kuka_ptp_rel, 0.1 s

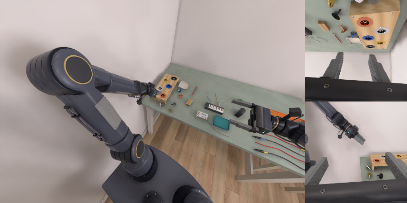R joints 15 33 7 91 57 89 52, 463 -91 327, -15 99 -7, 99 15 8, 110. L joints 24 0 -3 130 89 15 53, 446 329 214, 77 -11 -63, 13 99 -1, 48. Torso joints 513. Camera 32 47 721, 49 38 -78, 61 -79 0

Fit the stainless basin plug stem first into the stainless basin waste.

L: PTP_REL {A1 -0.79, A2 3.16, A3 -0.84, A4 -1.88, A5 -8.99, A6 -0.54, A7 6.56}
